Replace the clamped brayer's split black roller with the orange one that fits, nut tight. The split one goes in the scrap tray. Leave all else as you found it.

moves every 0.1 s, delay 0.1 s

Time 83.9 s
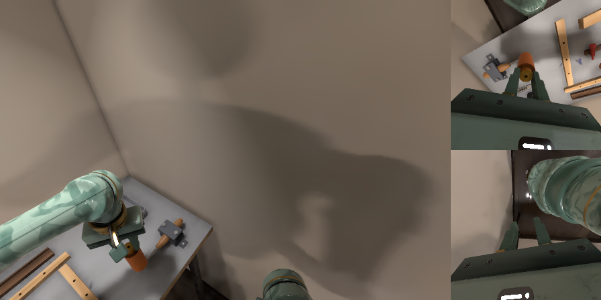C542 R526667277500600500474500404032e574620223 L442637310500600500403500477024e387589263

L500500500500559500500e503505498
L500500500500559501500
L500500500500559501500e503506498
L500500500500559500500
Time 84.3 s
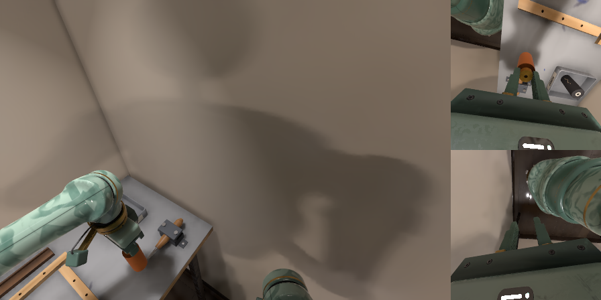C542 R526667277500600500474500404032e574620223 L442637310500600500421500561024e388591262

L500500500500558500500
L500500500500558501500e504505497
L500500500500559501500
L500500500500559501500e504506497
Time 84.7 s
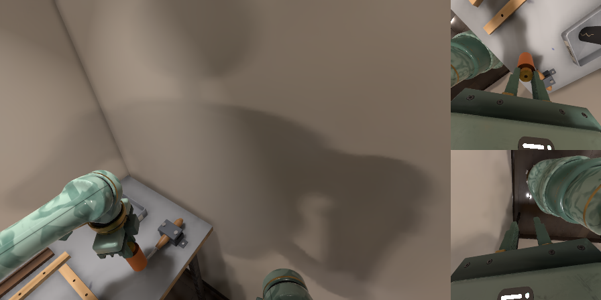C542 R526667277500600500473500404032e574620223 L442637310500600500497500600024e389593261

L500500500500559500500
L500500500500559500500e504506497
L500500500500559501500
L500500500500559501500e505506498
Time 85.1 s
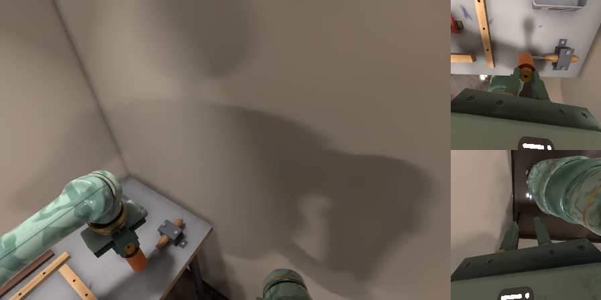C542 R526667277500600500474500404032e574620223 L442637310501600500576499565024e391595259

L500500500500559501500
L500500500500559501500e505506497
L500500500499559501500
L500500500499558501500e506506498
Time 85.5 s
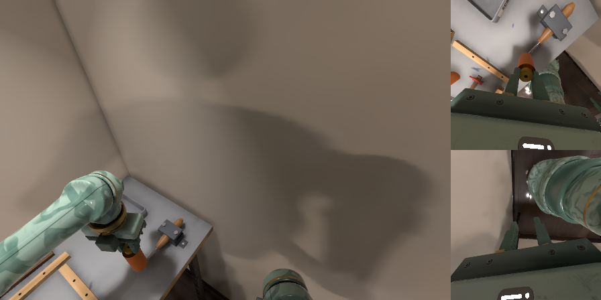C542 R526667277500600500474500404032e574620223 L442637310500600500598500482024e393598258

L500500500500559500500
L500500500500559500500
L500500500500555500500e506507497
L500500500500535500500
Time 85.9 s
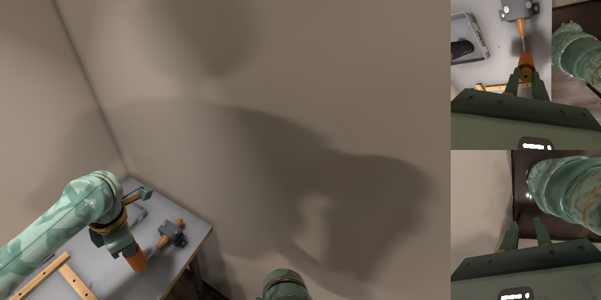C542 R526667277500600500474500404032e574620223 L442637310500600500549500413024e395600257

hold
hold
hold
L500500500500500500513
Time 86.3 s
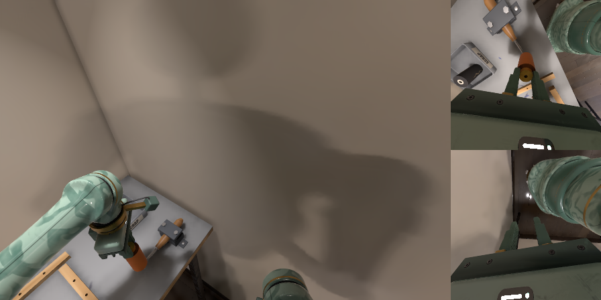C542 R526667277500600500474500404032e574620223 L442637310500600500520500402024e396601257

hold
hold
hold
L500500499500487500500
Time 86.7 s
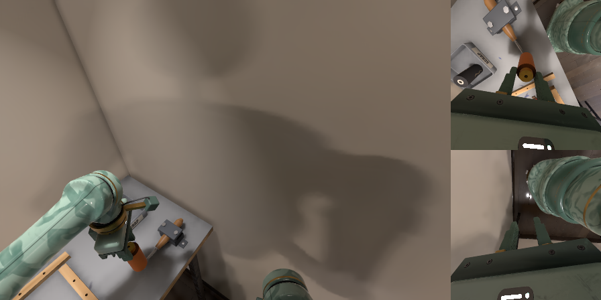C542 R526667277500600500474500404032e574620223 L442637310500600500520500402037e396601257

L500500499500463500500
L500500500500447500500e496495503
L500499500500442500500
L501499500500441500500e496495502
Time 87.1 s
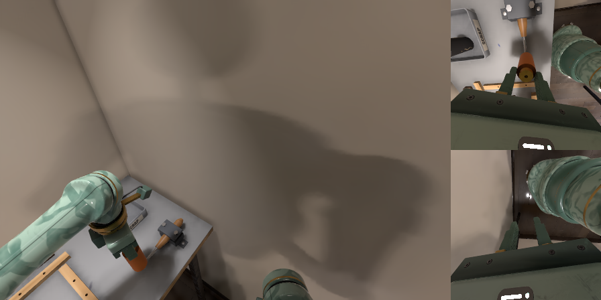C542 R526667277500600500474500404032e574620223 L442638310500600500570500429037e395600257

L500499500501441500500
L500500500501441500500
L500500500500441500500e496496502
L500499500500441500500
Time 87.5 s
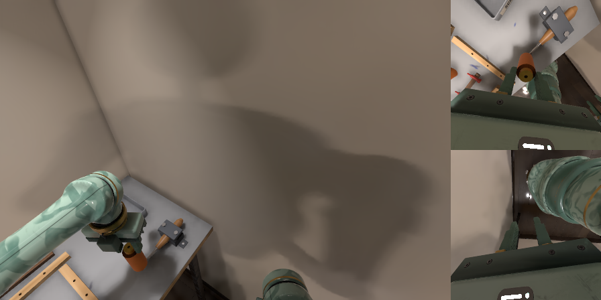C542 R526667277500600500474500404032e574620223 L442638310500600500600500509037e392597259

L501499500501441500500
L500500500501442500500e496496502
L500500499500442499500
L500499500500441499500e497496502
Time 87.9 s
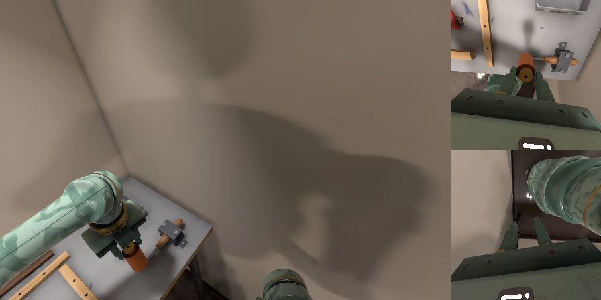C542 R526667277500600500474500404032e574620223 L442637310500600500556500583037e391595260

L500499500500441500500
L500500500500442500500
L500500500500441500500e498496502
L500500499500441500500
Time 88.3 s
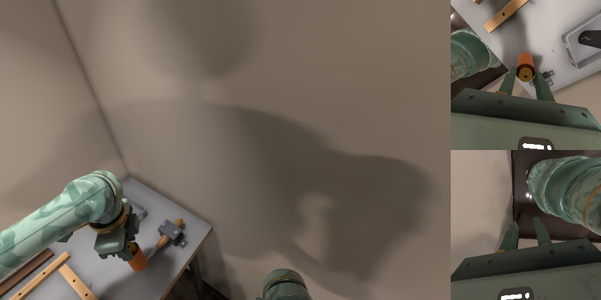C542 R526667277500600500474500404032e573620223 L442637310500600500471500596037e389592261

L500499499500441500500
L500499500501441500500e498497502
L500499500501441500500
L500500499500442499500
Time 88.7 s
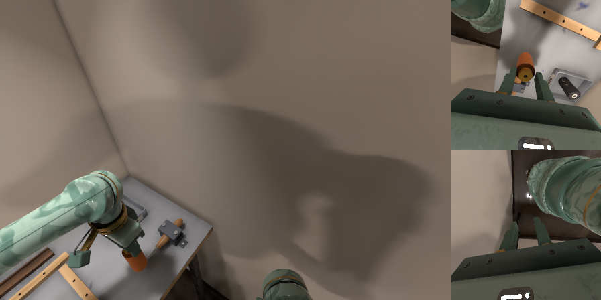C542 R526667277500600500474500404032e574620223 L442637310499600500407499537037e388591262

L500500500500441499500e498496501
L500499500500442500500
L501499500500441500500
L501500500501454500463e499498501
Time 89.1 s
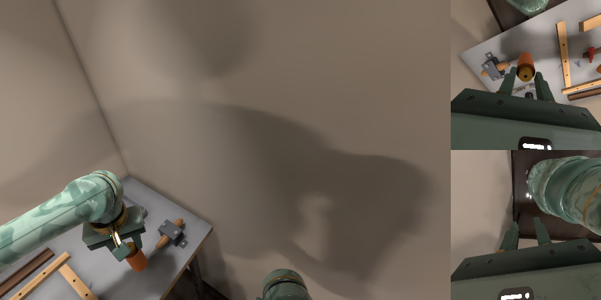C542 R526667277500600500474500404032e574620223 L442637310500600500412499452037e387589263

L500500500501478500500
hold
hold
L500499500500514500500
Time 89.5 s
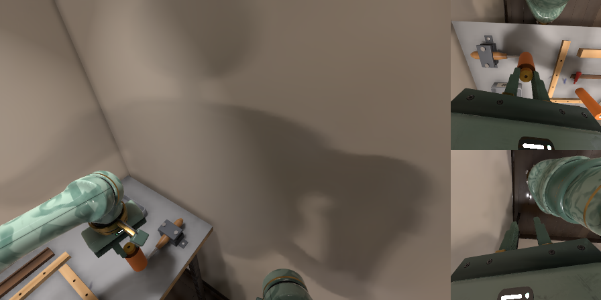C542 R526667277500600500474500404032e574620223 L442638310499600500431500427025e387588263

L500499500500537500500
L500499500499553500500e502505498
L500499500499558500500
L500500500500559500500
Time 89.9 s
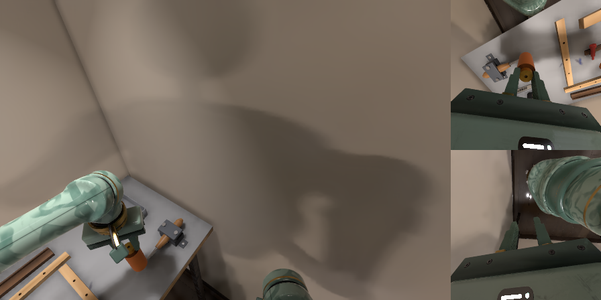C542 R526667277500600500474500404032e574620223 L442637310500600500403500477024e387589263

L500500500500559500500e503504498
L500500500500559501500
L500500500500559501500e503505498
L500500500500559500500
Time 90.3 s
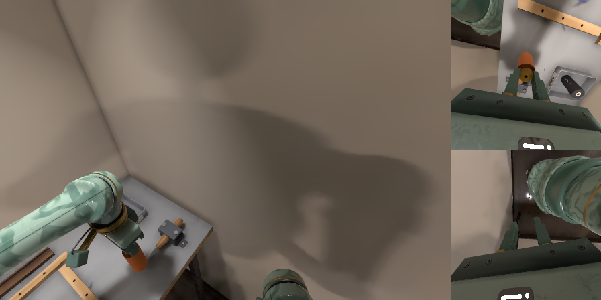C542 R526667277500600500474500404032e574620223 L442638310500600500421500561024e388591262

L500500500500559501500e503505498
L500500500500558501500
L500500500500559500500e504506497
L500500500500559500500
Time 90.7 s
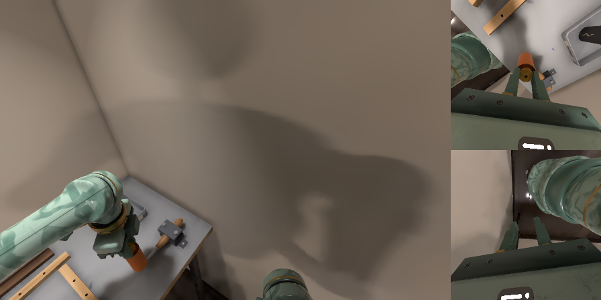C542 R526667277500600500474500404032e574620223 L442637310500600500497500600024e389593261

L500500500500559501500e504505498
L500500500500559501500
L500500500500558500500e504505497
L500500500499558500500
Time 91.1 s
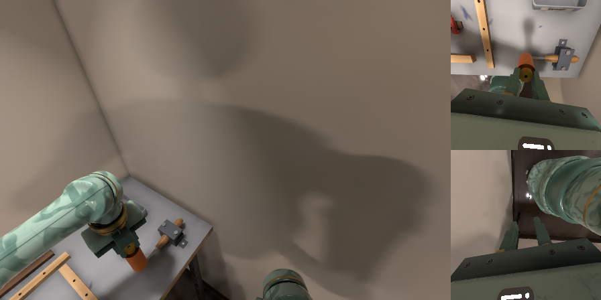C542 R526667277500600500474500404032e574620223 L442638310500600500576500565024e390595260

L500500500499559501500e505506498
L500500500500559500500
L500500500500559500500e505506497
L500500500500560501500
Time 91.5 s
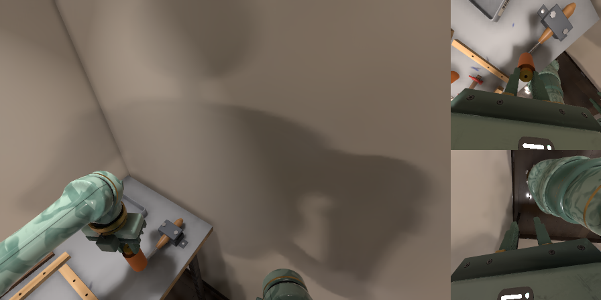C542 R526667277500600500474500404032e574620223 L442638310500600500598500482024e392597258

L500500499500559500500e505507497
L500500499500560500500
L500500500500559500500e506507497
L501500500500546500500
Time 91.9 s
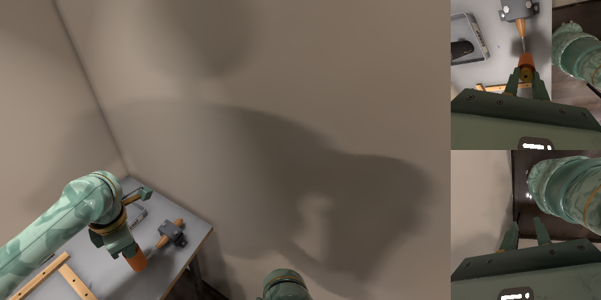C542 R526667277500600500474500404032e574620223 L442637310500600500549500413026e394599257

L501500500500523500500
L500500499
hold
hold
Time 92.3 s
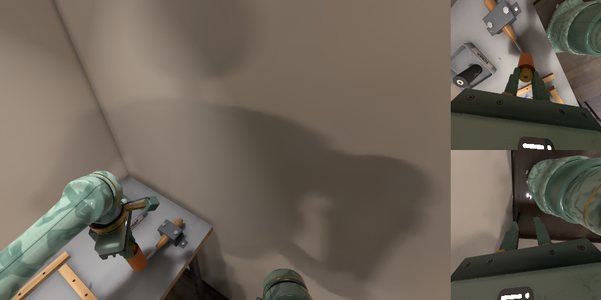C542 R526667276500600500474500404032e573620223 L442637310501600500520500402025e396601257

L500500499500500501512
hold
hold
hold
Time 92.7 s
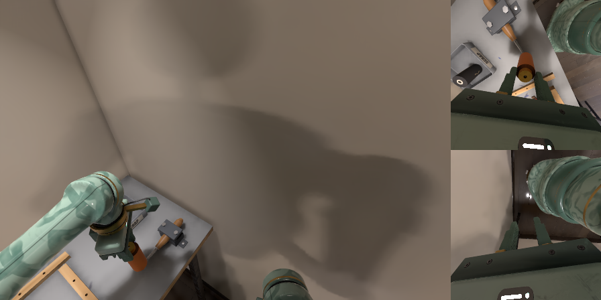C542 R526667277500600500474500404032e573620223 L442638310500600500520500402037e396601257

L500499500500489500500
L500499500500468499500e498497501
L500500500500454499500
L500500500500450500500
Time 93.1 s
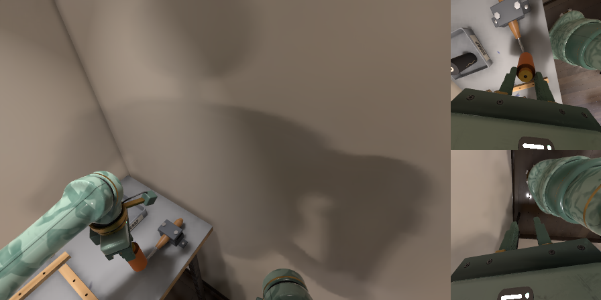C542 R526667276500600500474500404032e573620223 L442638310500600500549500413037e395600257

L500499500500449500500e496496502
L500499500501449500500
L500500500501449500500
L500500500500449500500e497496502
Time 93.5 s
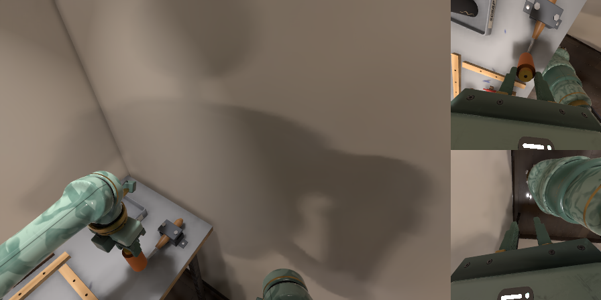C542 R526667277500600500474500404032e574620223 L442638310500600500596500471037e393598258

L500500500500449500500
L500499500500449500500
L500499500500461500463
L500500499500481500500e500500499
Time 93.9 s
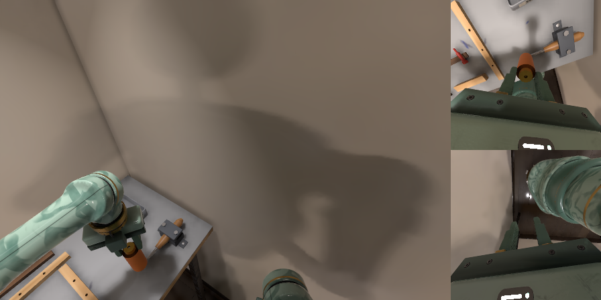C542 R526667277500600500474500404032e574620223 L442638310500600500590500544037e391596259

hold
hold
L500499500500511500500
L500500500500531500500
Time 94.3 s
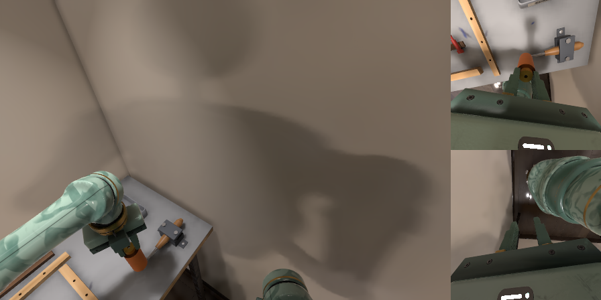C542 R526667277500600500474500404032e574620223 L442638310500600500586500551025e391596259

L500500500500545500500e503505498
L500500499500549500500
L500499499500547500500e504505497
L500499500500544500500
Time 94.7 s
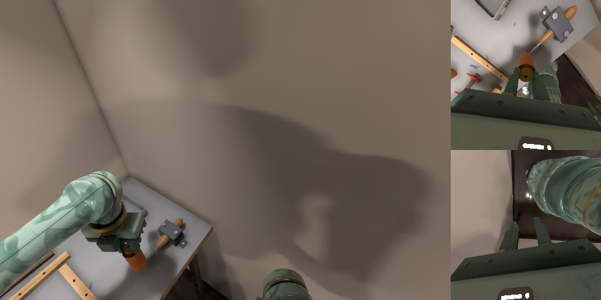C542 R526667277500600500474500404032e574620223 L442638310500600500599500490026e392597259

L500500500500541500500
L500500500500540501500e504504499
L500500500500540501500
L500500500499540500500e504505498
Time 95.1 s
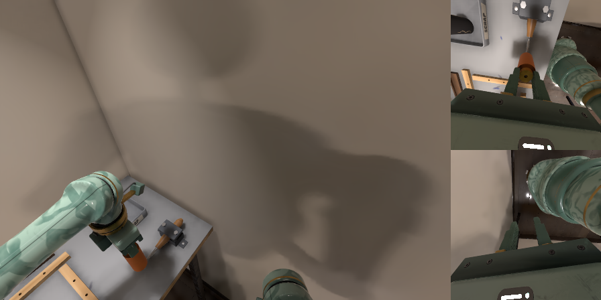C542 R526667277500600500474500404032e574620223 L442638310500600500575500434026e394599258

L500500499499540500500
L500500499500540500500
L500500500500531500500
L501499500500516500500e504503499
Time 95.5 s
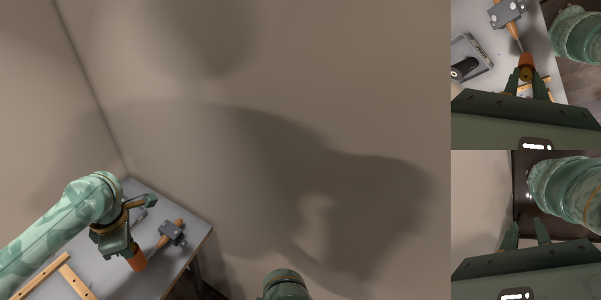C542 R526667277500600500474500404032e574620223 L442638310500600500527500404025e395600257

hold
hold
hold
L500499499500500500522
hold
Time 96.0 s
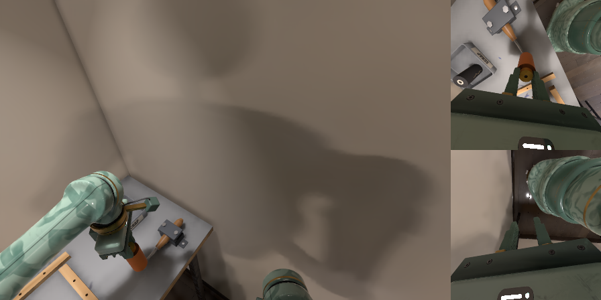C542 R526667277500600500474500404032e574620223 L442638310500600500519500402025e396601257

hold
L500500500
L500495500
L500486500
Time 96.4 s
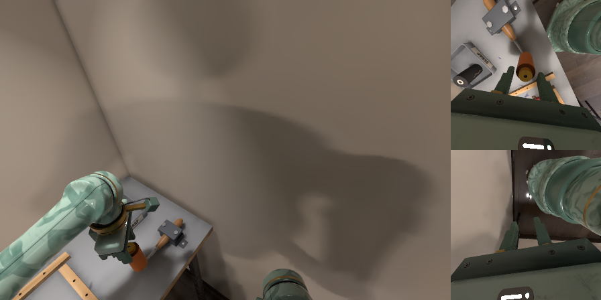C542 R526667277500600500474500404032e574620223 L442638310500600500519500402047e396601257

L500474495500488500523
L500463484500467499500
L500460476500455499524
L499464472500455500500
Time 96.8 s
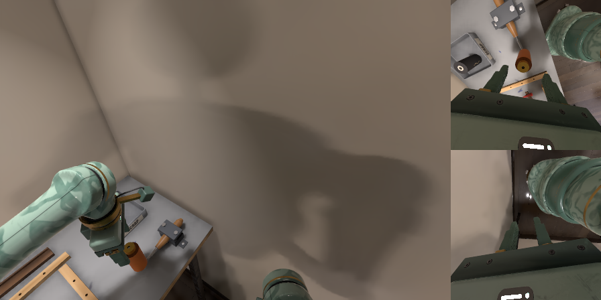C542 R526667276500600500474500404032e574620223 L442627307500600500540500408070e389592261

L499476478499467500500
L500489490499484500500
hold
hold
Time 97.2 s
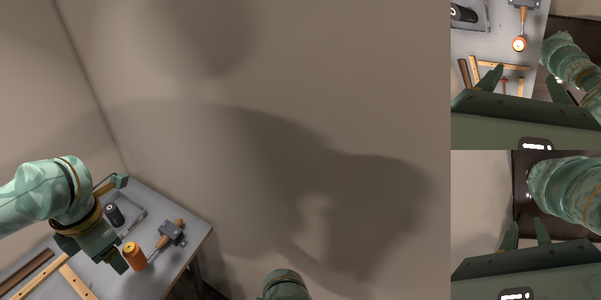C542 R526667277500600500474500404032e574620223 L441617299500600500578500437088e380579263

L500500499
hold
hold
hold
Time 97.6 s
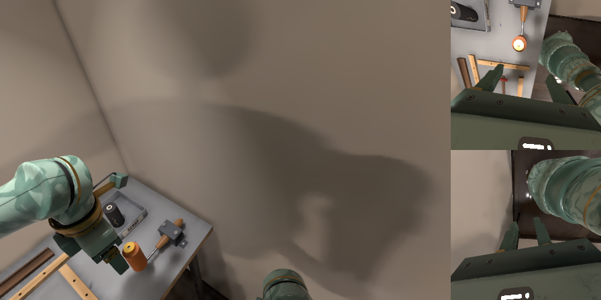C542 R526667277500600500474500404032e574620223 L441617298500600500578500438088e380579263

hold
hold
hold
hold
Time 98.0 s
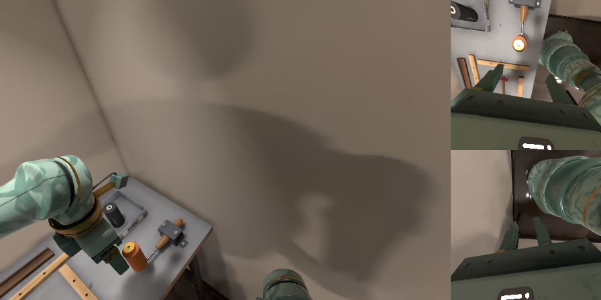C542 R526667277500600500474500404032e574620223 L441617298500600500578500438088e380579263

hold
hold
hold
hold
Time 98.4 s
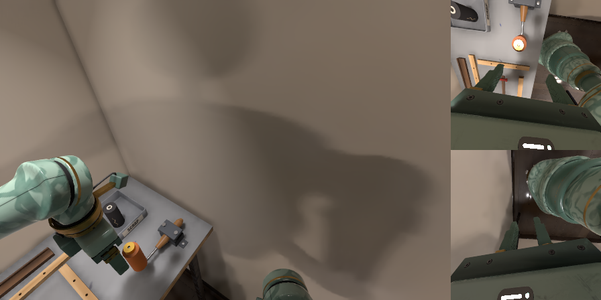C542 R526667277500600500474500404032e574620223 L441617298500600500578500438088e380579263

done
